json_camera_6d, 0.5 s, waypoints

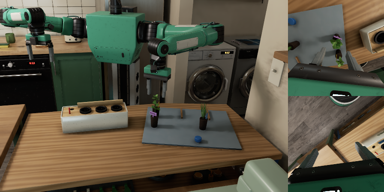R -520 -191 1304, -1 91 41, 96 12 -24, 110. L 57 -13 1162, -2 91 41, -91 -18 37, 60. Base. Camera 643, 2 -91 -41
{"right": {"position": [-0.520, -0.191, 1.304], "rotation": [0.267, -0.396, 0.879, 0.964, 0.124, -0.237], "gripper": 0.110}, "left": {"position": [0.057, -0.013, 1.162], "rotation": [-0.411, 0.364, -0.836, -0.911, -0.184, 0.368], "gripper": 0.060}, "base": [0.000, 0.000, 0.000]}

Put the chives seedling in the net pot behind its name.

{"right": {"position": [-0.519, -0.191, 1.304], "rotation": [0.267, -0.396, 0.879, 0.964, 0.125, -0.236], "gripper": 0.110}, "left": {"position": [0.251, -0.017, 1.136], "rotation": [-0.434, 0.369, -0.822, -0.901, -0.192, 0.390], "gripper": 0.060}, "base": [0.000, 0.000, 0.000]}
